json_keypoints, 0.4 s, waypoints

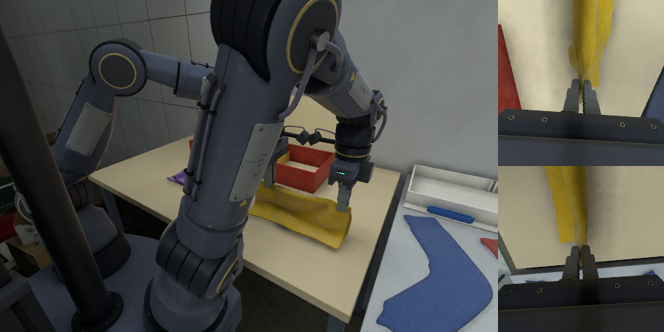R 343 -389 97, -1 0 -100, 98 -18 0, 4. L 375 -195 96, 0 1 -100, -98 18 0, 5. Base. Camera -175 -413 433, 80 41 -44, 44 -90 -3
{"right": {"points": [343.6, -388.9, 216.7, 330.9, -386.9, 96.7, 355.0, -391.4, 96.6]}, "left": {"points": [375.3, -196.4, 215.7, 363.0, -192.5, 95.7, 387.9, -196.9, 95.7]}, "base": [0.0, 0.0, 0.000]}

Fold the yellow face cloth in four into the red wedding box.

{"right": {"points": [369.7, -393.8, 190.0, 358.5, -392.1, 70.1, 380.1, -396.1, 70.0]}, "left": {"points": [402.3, -200.0, 188.9, 391.3, -196.4, 68.9, 414.1, -200.5, 68.9]}, "base": [0.0, -0.1, 0.000]}
